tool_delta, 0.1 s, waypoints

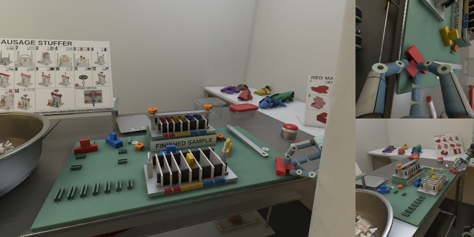R 363 328 476, -63 70 33, 9 -35 93, 25, tips 0 -24 146, 12 7 142, -20 15 146. Base. Camera 1225, 1 35 94, 100 -2 0

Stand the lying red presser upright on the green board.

R513507490500500500485t500508497i500500500m507489496 B501501500
